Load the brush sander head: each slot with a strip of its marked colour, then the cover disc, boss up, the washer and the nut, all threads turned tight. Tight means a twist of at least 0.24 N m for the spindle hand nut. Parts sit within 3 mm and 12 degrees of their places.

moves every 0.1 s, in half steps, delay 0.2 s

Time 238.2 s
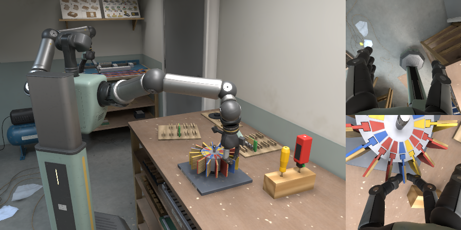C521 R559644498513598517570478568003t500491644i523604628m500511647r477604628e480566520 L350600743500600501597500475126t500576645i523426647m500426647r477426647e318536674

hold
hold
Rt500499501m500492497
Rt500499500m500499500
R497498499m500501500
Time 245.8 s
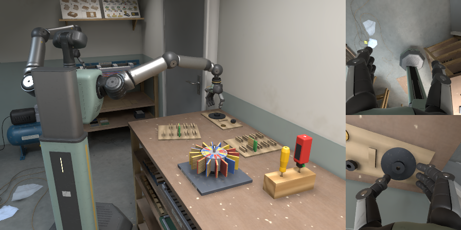C521 R570650690501600501434500575057t500461645i523537647m500536647r477537647e493568654 L318599766500600502599500489126t500576645i523426647m500426647r477426647e295535693

hold
hold
hold
hold
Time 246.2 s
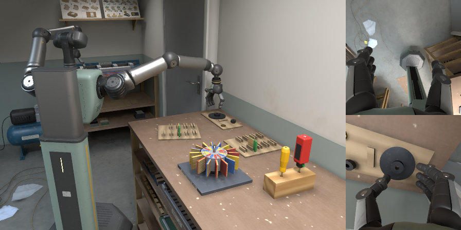C521 R570649692502600501434500575057t500461645i523537647m500536647r477537647e493568655 L317601768500600501599500489126t500576645i523426647m500426647r477426647e295535694

R499506496
R501514491
R507530483
R509540478
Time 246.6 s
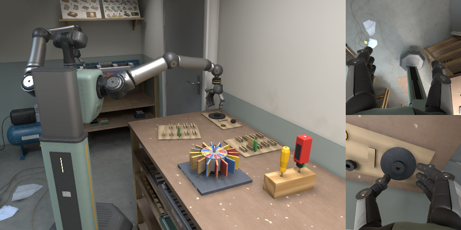C521 R570651691502600501434500575057t500461645i523537647m500536647r477537647e494569654 L317600767500600501599500489126t500576645i523426647m500426647r477426647e295535694

R509542482
R503538491
R499526496
R497516497
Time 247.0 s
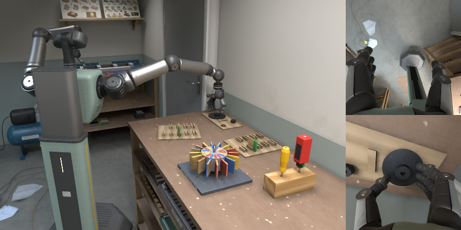C521 R573660688501600501434500575057t500461645i523537647m500536647r477537647e496574653 L317600767500600501599500489126t500576645i523426647m500426647r477426647e295535694

R497508497
hold
hold
hold
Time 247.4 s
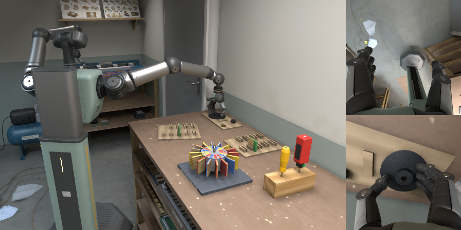C521 R573663688501600501434500575057t500461645i523537647m500536647r477537647e496575653 L317600767500600501599500489126t500576645i523426647m500426647r477426647e295535694

Rt500504500i500497500m500496500r500497500
Rt500507500i500493500m500493500r500493500
Rt500510500i500490500m500490500r500490500
Rt500512500i500488500m500488500r500488500
Rt500513500i500488500m500488500r500488500
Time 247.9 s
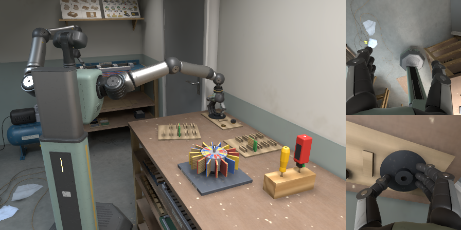C521 R573663688501600501434500575050t500465645i523534647m500533647r477533647e496575653 L317600767500600501599500489126t500576645i523426647m500426647r477426647e295535694

Rt500513499i500488500m500488500r500488500
Rt500504498i500500499m500498499r500499499
Rt500512495i500498498m500493497r500498498
Rt500520491i500495497m500488496r500495497
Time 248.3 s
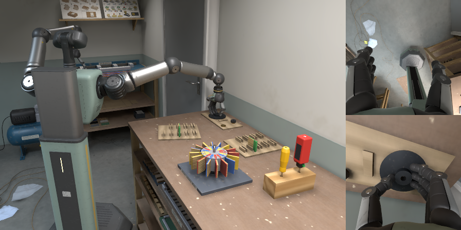C521 R573663688502600501434500575033t500474646i523520647m500525648r477520647e496575653 L317600767500600501599500489126t500576645i523426647m500426647r477426647e295535694

Rt500522491i500492497m500486496r500492497
Rt500522491i500491498m500483496r500491498
Rm500480495
Rt500521492m500479495r500493498
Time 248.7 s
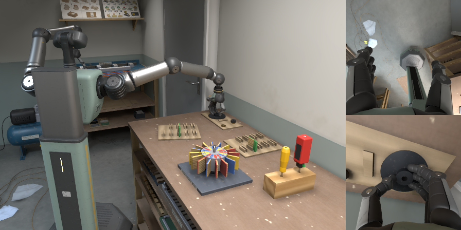C521 R573663688501600501434500575032t500478644i523516644m500527646r477517644e497575652 L317600767500600501599500489126t500576645i523426647m500426647r477426647e295535694

Rr500492498
hold
R497490497
R497478497
R497458497
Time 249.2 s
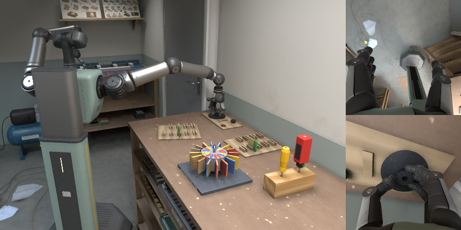C521 R572663688501600501434500575031t500478644i523513644m500527647r477516645e496575652 L317600767500600501599500489126t500576645i523426647m500426647r477426647e295535694

R496436495m500477493r500491497
R492418477
R490412451
R489424423
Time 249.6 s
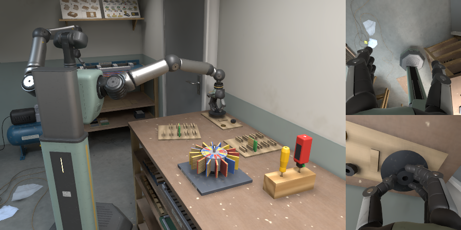C521 R572650685501600501434500575031t500479644i523513643m500528648r477517645e495568651 L317600767500600501599500489126t500576645i523426647m500426647r477426647e295535694

R489442405
R485458393
R484468389
R484474389
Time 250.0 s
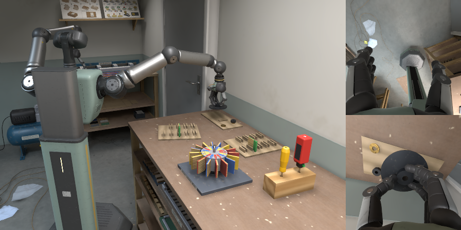C521 R570640668501600501434500575031t500479644i523513643m500528648r477517645e493556636 L317600767500600501599500489126t500576645i523426647m500426647r477426647e295535694

R484478389
R483480387
R483480387500498500500
R484480389
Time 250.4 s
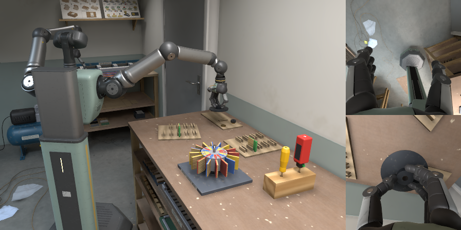C521 R568636644501600501434500575031t500479644i523513643m500528648r477517645e491549618 L317600767500600501599500489126t500576645i523426647m500426647r477426647e295536694

R484480389
R485480391500500500500
R484480389
R482480390
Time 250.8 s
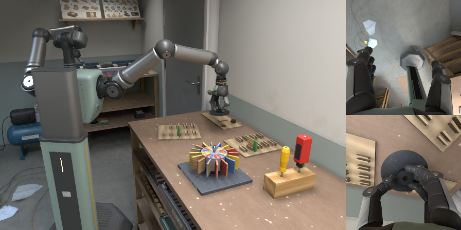C521 R565633621501600501433500574031t500479644i523513643m500528648r477517645e486545604 L317600767500600501599500489126t500576645i523426647m500426647r477426647e295536694

R483480394t500519493r500490496
R485480391500498500500
R485480391
R483480392
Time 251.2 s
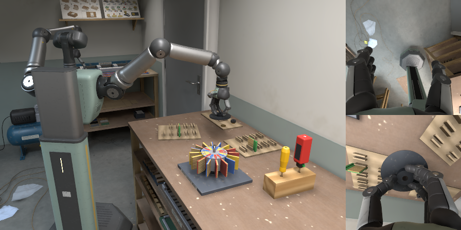C521 R562630598501600502432500574031t500479644i523512643m500527648r477516645e481543594 L317600767500600501599500489126t500576645i523426647m500426647r477426647e295536694

R483480392500500500500
R483482392
R485482391500498500500
R485480393
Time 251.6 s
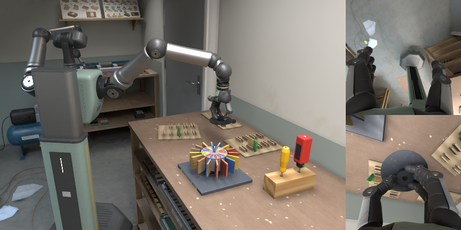C521 R559627574501600502432499573031t500479644i523512643m500527648r477516645e478543588 L317600767500600501599500489126t500576645i523426647m500426647r477426647e295536694

R484480389
R484482389500500500500
R483482392
R483482392
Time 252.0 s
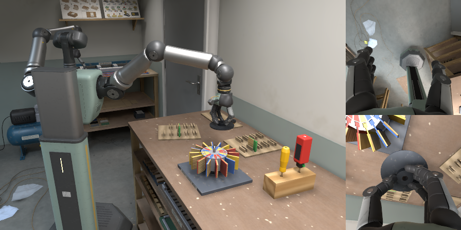C521 R557624551501600502431499572031t500479644i523512643m500527648r477516645e479547584 L317600767500600501599500489126t500576645i523426647m500426647r477426647e295536694

R485484391
R485488398
R486492408
R488498432
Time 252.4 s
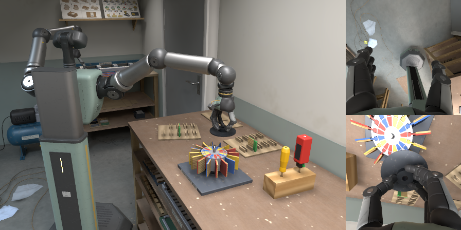C521 R554621528501600502431499572031t500479644i523512643m500527648r477516645e482556578 L317600767500600501599500489126t500576645i523426647m500426647r477426647e295536694

R492504463
R494504483
hold
hold
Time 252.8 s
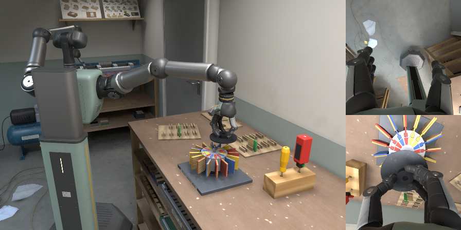C521 R553623519501600502431499572031t500479644i523512643m500527648r477516645e484564573 L317600767500600501599500489126t500576645i523426647m500426647r477426647e295536694

hold
hold
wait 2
R494496502
hold
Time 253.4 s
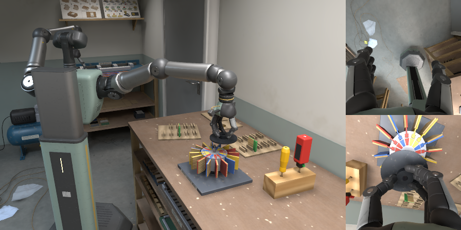C521 R553623519501600501431499572031t500479644i523512643m500527648r477516645e484564573 L317600767500600501599500489126t500576645i523426647m500426647r477426647e295536694

hold
hold
R492496496
R485498494503500501500
R475502489t500519493m500477492r500490496
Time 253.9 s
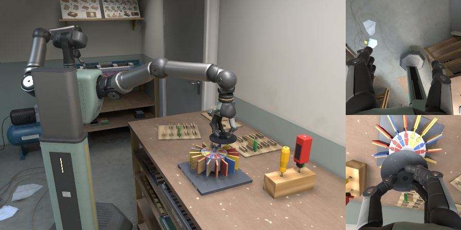C521 R553623519501600501431500572031t500479644i523512643m500527648r477516645e483563574 L317600767500600501599500489126t500576645i523426647m500426647r477426647e295536694

R468506485503500501500
R465506484
R465506484501498504500
R473504488
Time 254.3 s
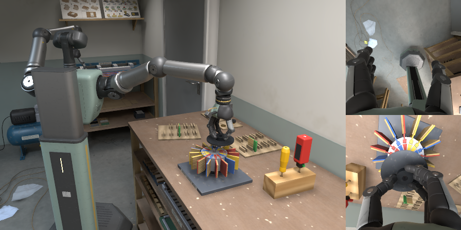C521 R547625516500600503431498572031t500478645i523512643m500527647r477516645e480560571 L317600767500600501599500489126t500576645i523426647m500426647r477426647e295536694

R482504491
R491506497
R494508500
R496508499
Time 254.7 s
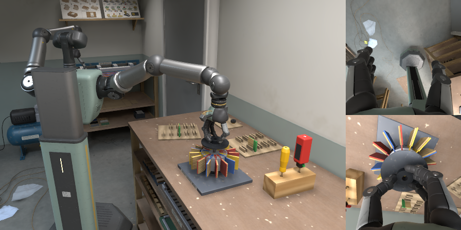C521 R543627514498600503430496572031t500478645i523512643m500527647r477516645e479559570 L317600767500600501599500489126t500576645i523426647m500426647r477426647e295536694

R497508499
R497508499
R497506499
hold
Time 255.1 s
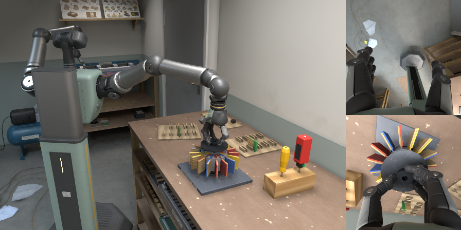C521 R543630514498600503430496572031t500478645i523512643m500527647r477516645e479560570 L317600767500600501599500489126t500576645i523426647m500426647r477426647e295536694

R496496499
hold
hold
R497496499
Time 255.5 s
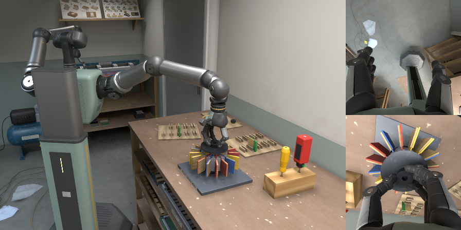C521 R543631514498600503430496572031t500478645i523512643m500527647r477516645e478560570 L317600767500600501599500489126t500576645i523426647m500426647r477426647e295536694

R499496498
R499498498
R497500499
R497500499
R497500499
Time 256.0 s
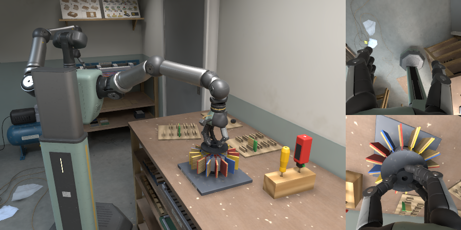C521 R544631514498600503430496572031t500478645i523512643m500527647r477516645e479560570 L317600767500600501599500489126t500576645i523426647m500426647r477426647e295536694

R496502499
R496502499
hold
R497496499
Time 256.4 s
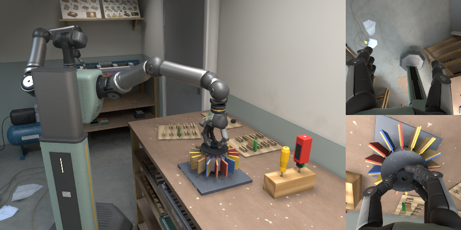C521 R544632514498600503430496572031t500478645i523512643m500527647r477516645e479561569 L317600767500600501599500489126t500576645i523426647m500426647r477426647e295536694

hold
hold
R497500499
R497506499
R496510499
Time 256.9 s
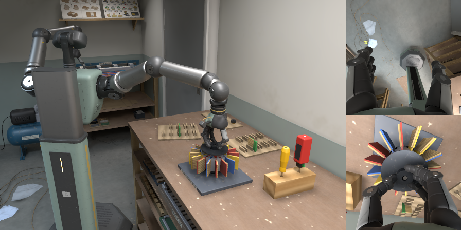C521 R544633514498600503430496572031t500478645i523512643m500527647r477516645e479561569 L317600767500600501599500489126t500576645i523426647m500426647r477426647e295536694

R496512499
R497510499t500518494m500477492r500490496
R497506499
hold
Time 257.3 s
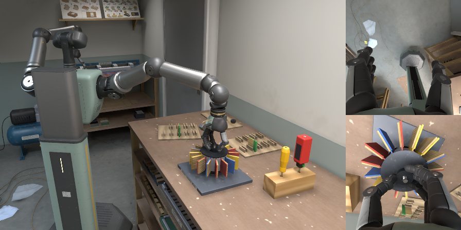C521 R544636514498600503430496572031t500478645i523512643m500527647r477516645e479562569 L317600767500600501599500489126t500576645i523426647m500426647r477426647e295536694

hold
R497500499
hold
R497502499t500514496i500499500m500482495r500492497
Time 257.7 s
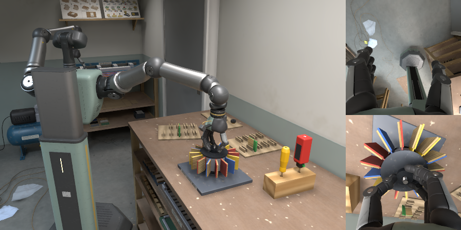C521 R544637514498600503430497572031t500478645i523512643m500527647r477516645e479562569 L317601767500600501599500489126t500576645i523426647m500426647r477426647e295536694

Rt500505499i500499500m500494499r500497499
Rt500499500i500501500m500501500r500501500
hold
Rt500499500i500501500r500501500
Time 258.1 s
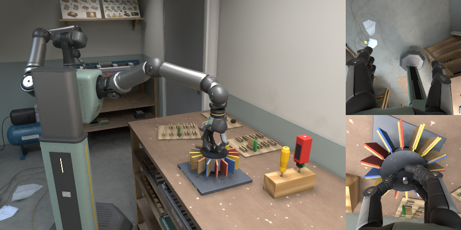C521 R544637514498600502430497572034t500477645i523513644m500529648r477517645e479562569 L317601767500600501599500489126t500576645i523426647m500426647r477426647e295536694

Rt500498500i500502500m500500499
Rt500496500i500504500m500502500r500502500
Rt500491500i500512501m500506499r500509500
Rt500486500i500519502m500508499r500515500
Rt500484500i500517502r500514501
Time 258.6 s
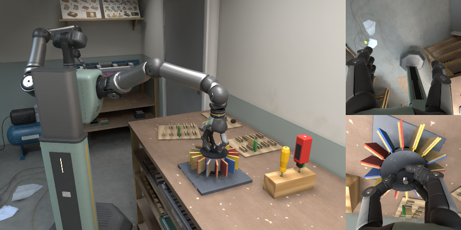C521 R544637514498600503430497572038t500475644i523517644m500531647r477520646e479562568 L317600767500600501599500489126t500576645i523426647m500426647r477426647e296536694

Rt500486500i500511502m500503500r500508501
Rt500489500m500499500
Rm500498500
R497498499m500497500
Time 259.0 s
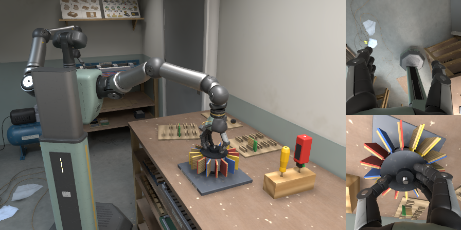C521 R544637514498600503430497572057t500462644i523533646m500537647r477533646e479562568 L317601767500600501599500489126t500576645i523426647m500426647r477426647e296536694

R497496499t500498501
R497488499t500501501
R497476499t500505501
R497460499t500506500
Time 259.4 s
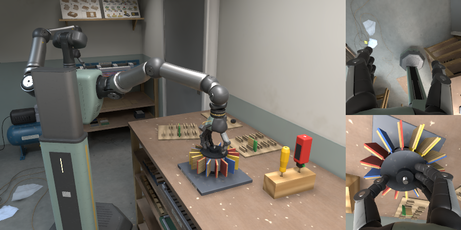C521 R544636514498600503430496572059t500458645i523533647m500534647r477533647e479562569 L317600767500600501599500489126t500576645i523426647m500426647r477426647e296536694

R497452499t500506500
R497458499
R497472499
R497486499t500501500
